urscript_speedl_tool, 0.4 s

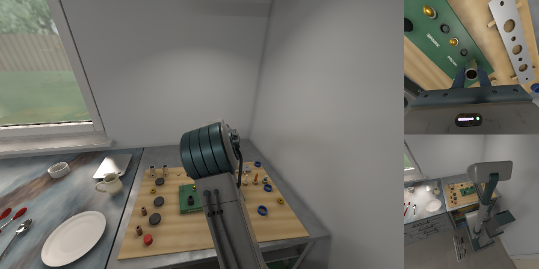R 109 534 550, 0 100 1, 36 0 93, 29. Base. Camera 1539, 0 48 88, 100 0 0

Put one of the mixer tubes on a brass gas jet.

speedl(in_tool([0.001, -0.001, 0.009, 0.00, 0.00, 0.00]), a=5)
rq_move(255)
set_base([0.000, 0.000, 0.000])
